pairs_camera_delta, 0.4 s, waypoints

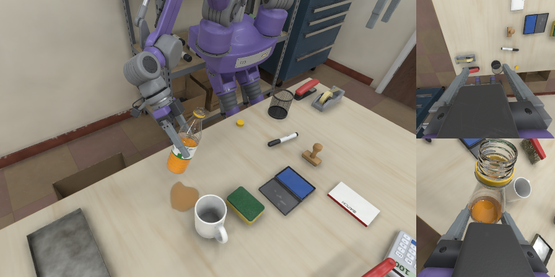R -54 23 665, 46 81 36, -21 49 -84, 61. L 472 -328 650, -5 69 72, -79 41 -45, 80. Camera 632, 5 -69 -72

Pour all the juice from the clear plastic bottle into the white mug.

R: position x=-19 y=+70 z=-65 rotation rx=-9.2 ry=-11.2 rz=+11.2 grip=-6 | L: position x=+0 y=+0 z=+0
